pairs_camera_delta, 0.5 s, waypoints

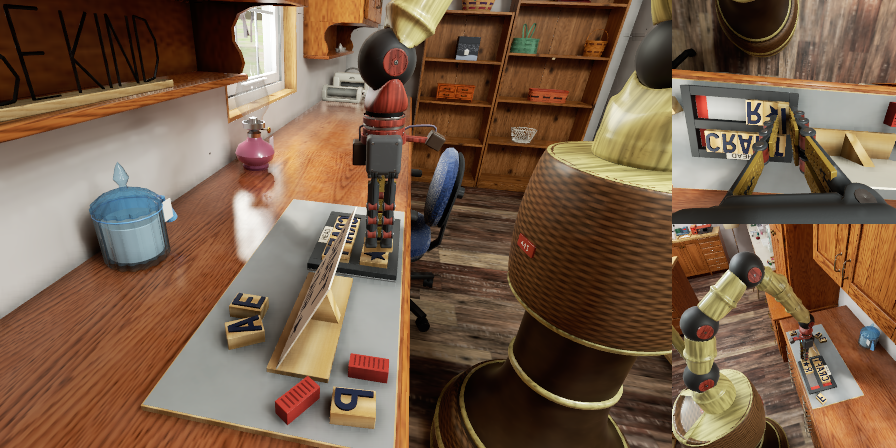R 75 16 651, 1 89 45, -6 45 -89, 17. Camera 396, 4 -89 -45

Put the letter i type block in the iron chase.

position x=+13 y=-34 z=+93 rotation rx=-0.4 ry=+6.7 rz=+1.2 grip=-9
